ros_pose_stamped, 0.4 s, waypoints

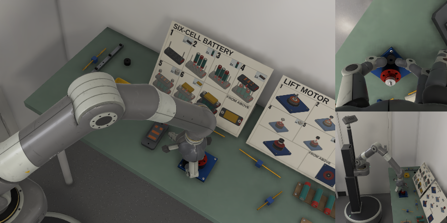R 543 -360 826, 1 0 -100, 73 68 0, 20, tips 0 -23 159, 30 122 160, 0 20 160, -30 119 162. Camera -72 -502 1984, 54 22 -81, 50 -86 10
pose: {position: {x: 0.5427, y: -0.3599, z: 0.8257}, orientation: {x: 0.398, y: 0.917, z: 0.001, w: 0.003}}
gripper: {position: 0.0198}
thumb: {thumb_x: 0.0000, thumb_y: -0.0226, thumb_z: 0.1588}
index: {index_x: 0.0303, index_y: 0.1218, index_z: 0.1596}
middle: {middle_x: 0.0000, middle_y: 0.0205, middle_z: 0.1605}
ring: {ring_x: -0.0303, ring_y: 0.1190, ring_z: 0.1619}

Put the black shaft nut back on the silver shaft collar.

pose: {position: {x: 0.5425, y: -0.3588, z: 0.8302}, orientation: {x: 0.398, y: 0.917, z: 0.001, w: 0.002}}
gripper: {position: 0.0048}
thumb: {thumb_x: 0.0000, thumb_y: -0.0212, thumb_z: 0.1566}
index: {index_x: 0.0303, index_y: 0.1186, index_z: 0.1627}
middle: {middle_x: 0.0000, middle_y: 0.0142, middle_z: 0.1580}
ring: {ring_x: -0.0303, ring_y: 0.1189, ring_z: 0.1619}
